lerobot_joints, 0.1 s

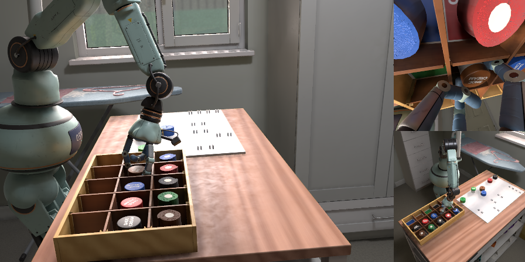R joints 31 46 105 -30 41 115, 321 -312 47, -35 -21 -91, -45 -82 36, 46, tips 0 28 103, 51 29 147, -4 4 145. Torso joints 314. Base. Camera 441 -1333 475, 6 95 -30, 100 -8 -4
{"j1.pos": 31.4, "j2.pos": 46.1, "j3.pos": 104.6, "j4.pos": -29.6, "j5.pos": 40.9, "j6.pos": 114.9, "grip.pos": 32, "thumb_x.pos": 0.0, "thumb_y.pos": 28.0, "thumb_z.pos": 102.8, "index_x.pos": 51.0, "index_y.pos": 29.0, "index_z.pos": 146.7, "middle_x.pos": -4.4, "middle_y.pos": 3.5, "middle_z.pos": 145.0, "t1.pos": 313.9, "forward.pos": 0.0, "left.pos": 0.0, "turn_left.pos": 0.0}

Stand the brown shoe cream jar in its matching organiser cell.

{"j1.pos": 31.3, "j2.pos": 47.1, "j3.pos": 104.5, "j4.pos": -30.2, "j5.pos": 39.9, "j6.pos": 115.7, "grip.pos": 22, "thumb_x.pos": 0.0, "thumb_y.pos": 27.7, "thumb_z.pos": 103.6, "index_x.pos": 39.0, "index_y.pos": 23.4, "index_z.pos": 146.9, "middle_x.pos": 5.6, "middle_y.pos": 6.3, "middle_z.pos": 140.8, "t1.pos": 314.0, "forward.pos": 0.1, "left.pos": 0.0, "turn_left.pos": 0.0}
